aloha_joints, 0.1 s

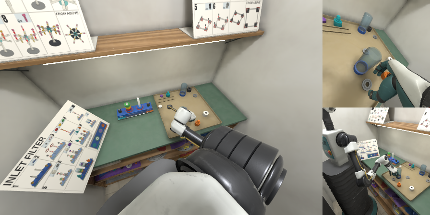R joints -22 31 118 -9 -94 91, 275 -442 69, 0 0 -100, 19 -98 0, 49, tips 15 15 124, 24 79 125, 6 79 126, -10 40 66, -21 39 60. Torso joints 442. Base. Head -38 50. Camera 50 -52 720, 51 -39 -77, -62 -79 0
[-0.381, 0.540, 2.065, -0.151, -1.641, 1.582, 0.51, 0.015, 0.015, 0.124, 0.024, 0.079, 0.125, 0.006, 0.079, 0.126, -0.010, 0.040, 0.066, -0.021, 0.039, 0.060, 0.442, 0.000, 0.000, 0.000, -0.664, 0.872]

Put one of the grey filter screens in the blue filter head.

[-0.378, 0.515, 2.031, -0.172, -1.608, 1.575, 0.51, 0.015, 0.016, 0.124, 0.024, 0.079, 0.125, 0.006, 0.079, 0.125, -0.010, 0.041, 0.066, -0.021, 0.039, 0.059, 0.442, 0.000, 0.000, 0.000, -0.664, 0.872]
